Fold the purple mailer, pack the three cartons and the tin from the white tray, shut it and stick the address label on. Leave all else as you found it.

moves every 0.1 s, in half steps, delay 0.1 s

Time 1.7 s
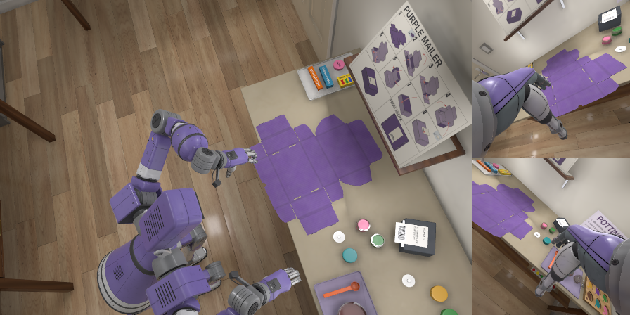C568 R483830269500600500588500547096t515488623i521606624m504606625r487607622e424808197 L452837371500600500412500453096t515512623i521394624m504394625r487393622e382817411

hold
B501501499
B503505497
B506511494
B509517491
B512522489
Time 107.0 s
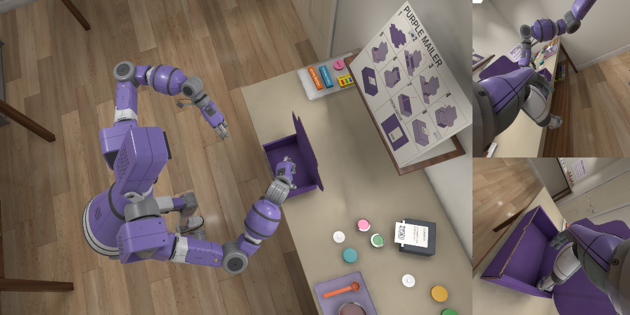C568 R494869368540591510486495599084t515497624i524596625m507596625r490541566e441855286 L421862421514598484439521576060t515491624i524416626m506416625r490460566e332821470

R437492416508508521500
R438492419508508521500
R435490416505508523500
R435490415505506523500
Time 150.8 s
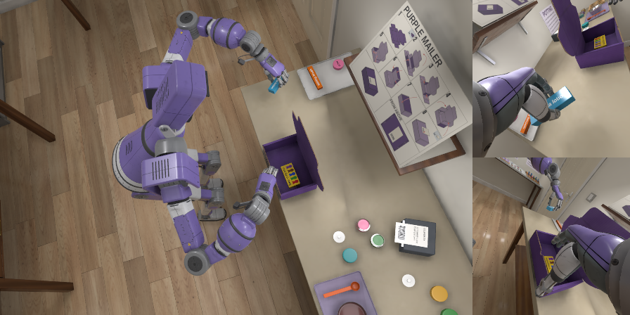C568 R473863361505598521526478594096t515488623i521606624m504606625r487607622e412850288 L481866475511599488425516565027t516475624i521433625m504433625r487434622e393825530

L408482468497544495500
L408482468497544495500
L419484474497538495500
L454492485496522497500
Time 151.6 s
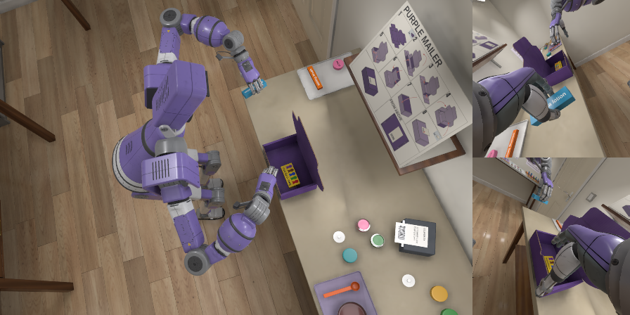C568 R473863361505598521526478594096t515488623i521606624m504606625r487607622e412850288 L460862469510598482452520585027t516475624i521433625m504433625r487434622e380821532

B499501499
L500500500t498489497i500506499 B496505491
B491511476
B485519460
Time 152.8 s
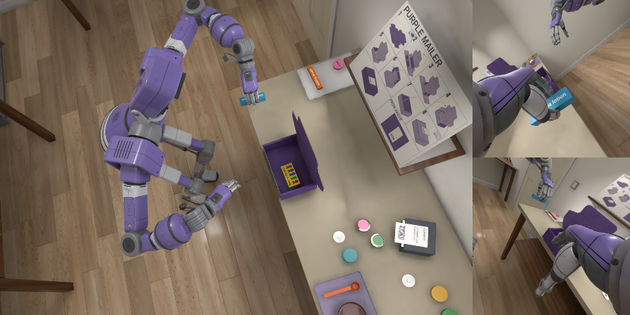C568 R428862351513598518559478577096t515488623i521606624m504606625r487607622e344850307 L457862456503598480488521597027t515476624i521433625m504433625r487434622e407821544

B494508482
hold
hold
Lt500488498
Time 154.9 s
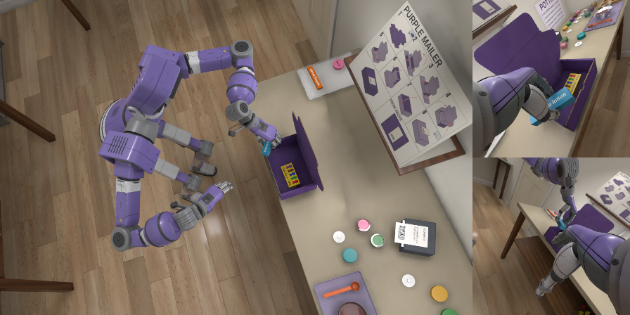C568 R424863351513598517562478575096t515488623i521606624m504606625r487607622e339850309 L477865399504600495403505525027t515476624i521433625m504433625r487434622e454832483

L540504399505436505500
L541504403505438505500
L550510421503446503500
L567522458502462501500
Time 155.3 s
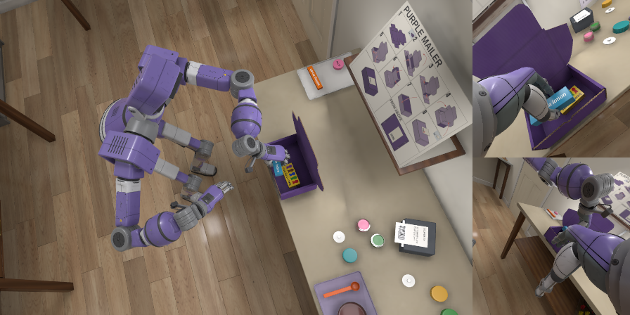C568 R424863350513598517562478575096t515488623i521606624m504606625r487607622e339850309 L486867379500600500402500480027t515476624i521433625m504433625r487434622e451830449

L567540487502476499500e482496445
L544558502
L524570504
L511572503
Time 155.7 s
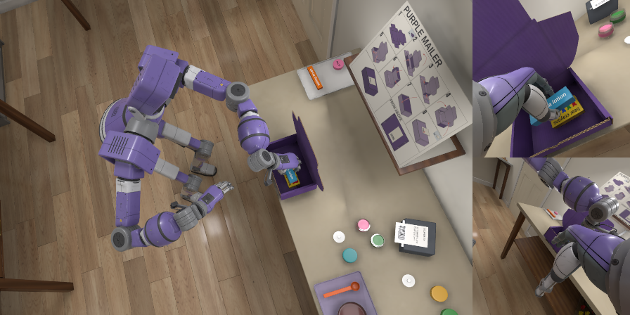C568 R424863351513598517562478575096t515488623i521606624m504606625r487607622e339850309 L496878377500600501405500470027t515476624i521433625m504433625r487434622e448833442

L505560503
L500540500
L500522500
hold
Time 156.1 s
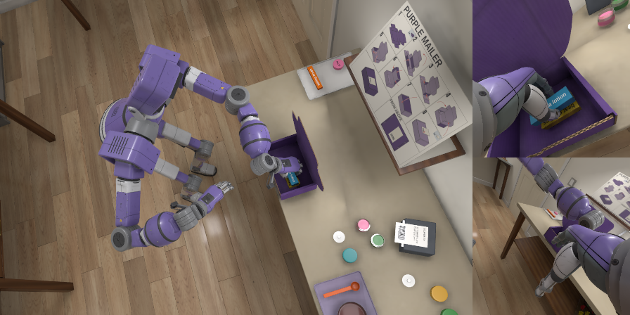C568 R424863351513598517562478575096t515488623i521606624m504606625r487607622e339850309 L497888378500600500405500470027t515476624i521433625m504433625r487434622e447838441

L500502500
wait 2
Lt500492498i500504499m500502499r500502499
Lt500498500i500501500m500501500r500501500
Lt500501500i500499500m500499500r500499500
Lt500501500i500499500m500498500r500498500
Lt500502500i500498500m500498500r500498500
Lt500502500i500497500m500497500r500497500
Lt500505500i500494500m500493500r500492500
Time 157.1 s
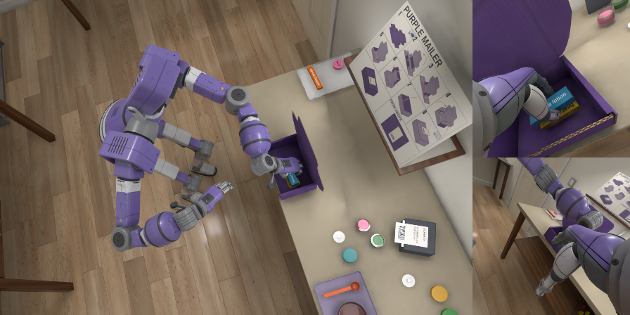C568 R424863351513598517562478575096t515488623i521606624m504606625r487607622e339850309 L497888378500600500405500470032t515478625i521431625m504431625r487432622e447838441

Lt500505500i500494500m500493500r500491500
hold
Lt500501500
hold
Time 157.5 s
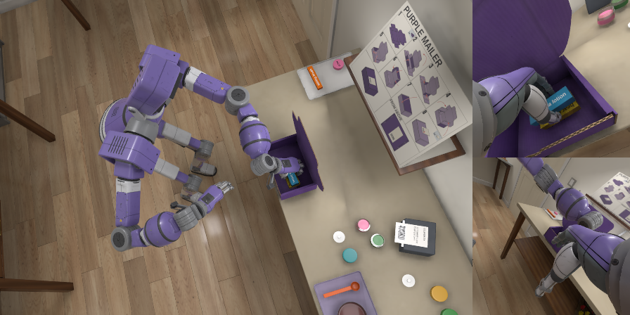C568 R424863351513598517562478575096t515488623i521606624m504606625r487607622e339850309 L497888378500600500405501470044t515483625i521424625m504424625r487423622e447838441

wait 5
L500492500
L498462501
L497434503500502500500
L493424510498508501500e518462528
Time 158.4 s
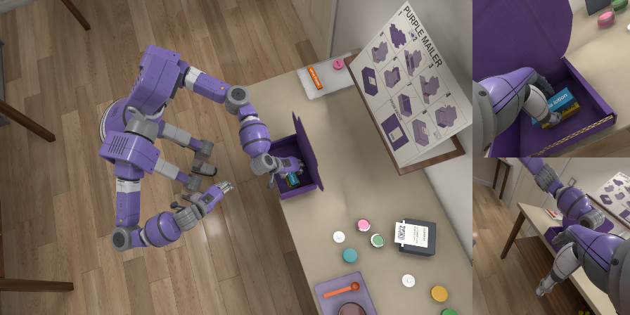C568 R424863351513598517562478575096t515488623i521606624m504606625r487607622e339850309 L497883378501600500404501471044t515483625i521424625m504424625r487423622e448835442

L484430525498518499500e525470557
L471456552499534496500e528490600
L461476575496550495500
L455490590496558495500
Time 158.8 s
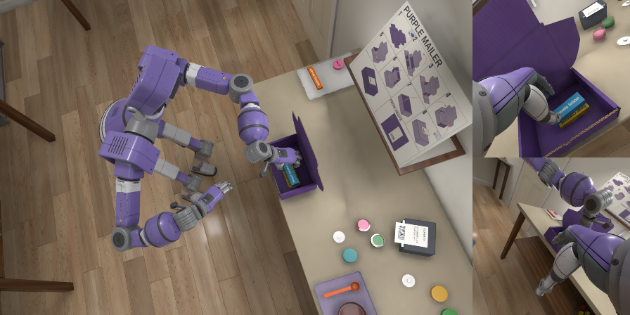C568 R424863350513598517562478575096t515488623i521606624m504606625r487607622e339850309 L492870386503600498401503489044t515483625i521424625m504424625r487423622e454831463

L450490595496562495500
L448490594496564495500
L446490596496566495500e459494663
L447490598495568495500e440484663
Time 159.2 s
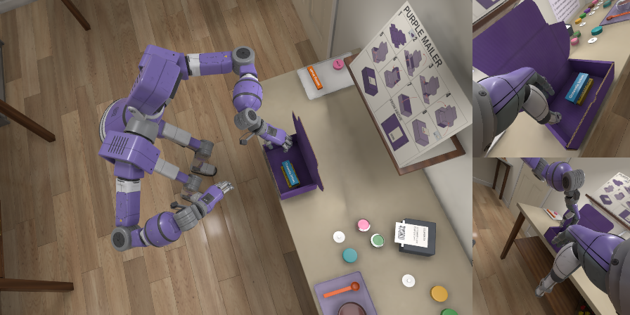C568 R424863350514598518562478575096t515488623i521606624m504606625r487607622e339850309 L482868406506600493407508535044t515483625i521424625m504424625r487423622e451832498

L448492596495566495500
L448492596496566495500
L449490598496566495500
L451488597495566495500
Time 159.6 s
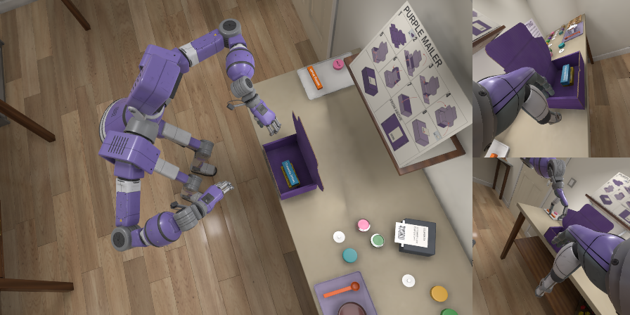C568 R424863351513598518562478575096t515488623i521606624m504606625r487607622e339850309 L471866427506599487435514575044t515483625i521424625m504424625r487423622e433828528

L452488595495564495500
L454488594495562495500
L455490592495562495500
L469490565495546495500
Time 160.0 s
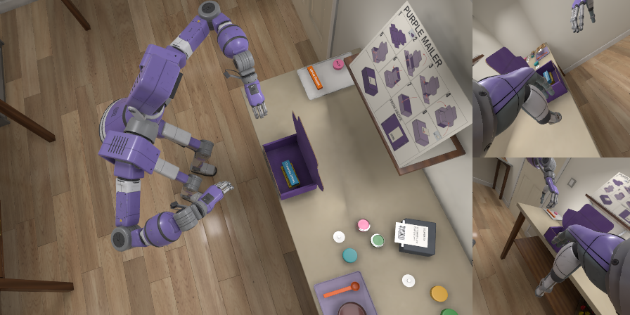C568 R424863351513598517562478575096t515488623i521606624m504606625r487607622e339850309 L461863448503598482478518596044t515483625i521424625m504424625r487423622e414822543

L489494528
L500500506
hold
hold
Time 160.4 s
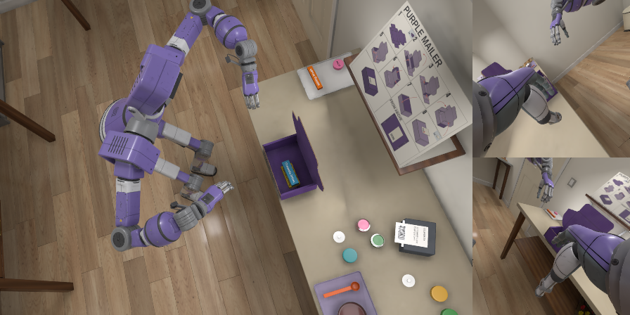C568 R424863350513598517562478575096t515488623i521606624m504606625r487607622e339850309 L458862453502598480492521598044t515483625i521424625m504424625r487423622e411821544

L502500499500502500500
B501503502
L500500500 B502507505
B503513509
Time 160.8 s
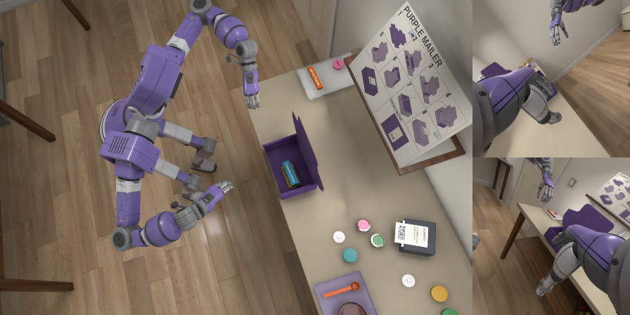C568 R426863352513598518561478576096t515488623i521606624m504606625r487607622e341850310 L459862455502598480492520598044t515483625i521424625m504424625r487423622e412821545

B504519512
B504523515
B505527517
B506531520
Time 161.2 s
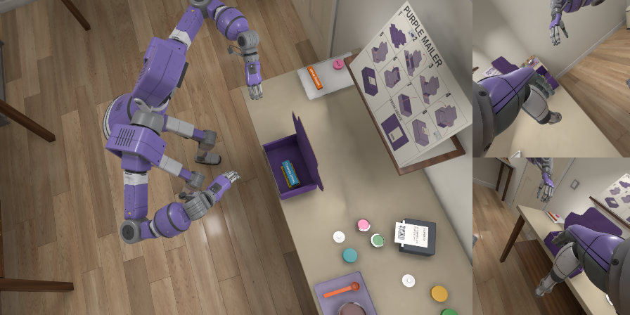C568 R434863364513598518558478578096t515488623i521606624m504606625r487607622e351850319 L462862469503598480488520597044t515483625i521424625m504424625r487423622e411821557

B506533521
B507535522
B507535523
B507535523
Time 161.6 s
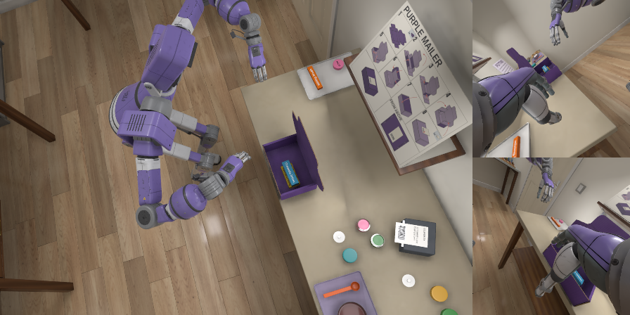C568 R445863385511598519553478582096t515488623i521606624m504606625r487607622e366850334 L467862491504598480481521596044t515483625i521424625m504424625r487423622e410821575

B506535523
B506534522
B506532521
B506528518
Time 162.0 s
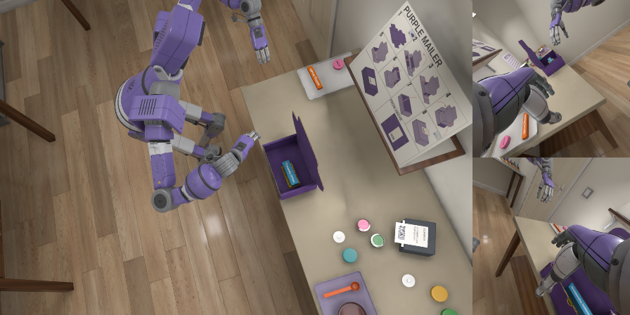C568 R455863405510598519547478586096t515488623i521606624m504606625r487607622e379850349 L469862513505598480475521594044t515483625i521424625m504424625r487423622e407821593

B505525516
B504520513
B503515510
B502510507
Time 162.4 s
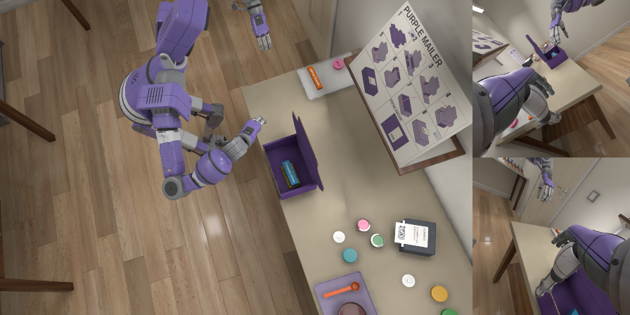C568 R461863419509598520543478588096t515488623i521606624m504606625r487607622e387850359 L470862526506598480471521593044t515483625i521424625m504424625r487423622e405821603

hold
hold
hold
hold
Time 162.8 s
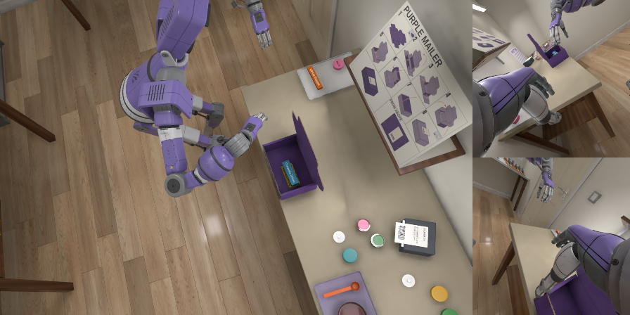C568 R462863420509598520543478588096t515488623i521606624m504606625r487607622e388850360 L470862528506598480470521593044t515483625i521424625m504424625r487423622e404821605

hold
hold
Rt500509502i500491502m500496500r500496500 L542504492502484502500t500504500i500496500m500496500r500497500
Rt500515502i500486502m500490500r500490500 L583510484504468506500t500509500i500491500m500491500r500492500
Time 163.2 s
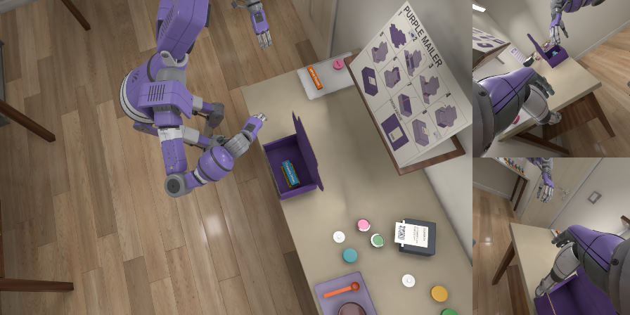C568 R461863420509598520543478588096t515490623i521603625m504605625r488606622e388850360 L474863527507598481466520592046t515483625i521423625m504423625r487422622e407822604

Rt500515501i500486501m500488500r500489499 L601512482504462506500
Rt500511500i500490500m500488500r500490499 L601512482504462504500t500505500
Rt500509500i500491500m500488500r500489500 L599512482504462504500
Rt500511500i500490500m500488500r500487500 L599512482504460504500e576506461
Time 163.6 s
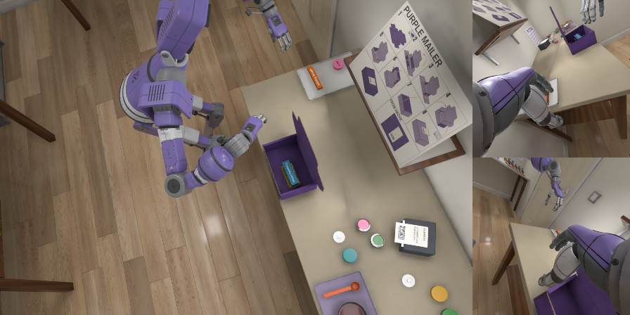C568 R462863420509598520543478588066t515507625i521587626m504589625r488591621e388850360 L495865523506599486441515579061t515491625i521415625m504415625r487415622e424828597

Rt500511500i500490500m500488500r500488500 L599512482504460504500
Rt500509500i500490500m500488500r500488500 L601510482506460504500
Rt500508500i500494500m500495500r500494500 L599512484506462506500
Rt500502500i500495500m500495500r500495500 L603512484504460504500
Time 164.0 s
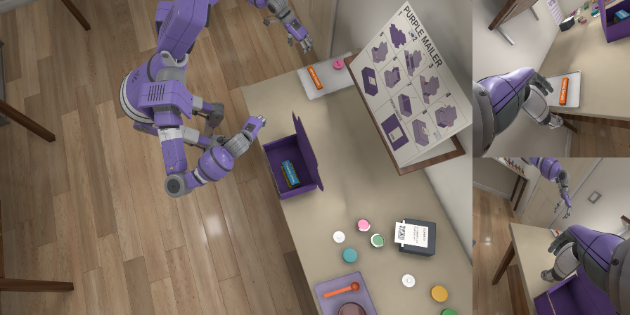C568 R462863420509598520543478588041t515519625i521574626m504575625r488576622e388850360 L517868518505600492420509559061t515491625i521415625m504415625r487415622e440829586

Rt500503500m500496500r500496500 L601514484504460504500
Rt500503499i500496499m500497499 L601512482506460504500
Rt500502500i500500499m500499500 L603512482506462504500e566490411
L599512484506462504500
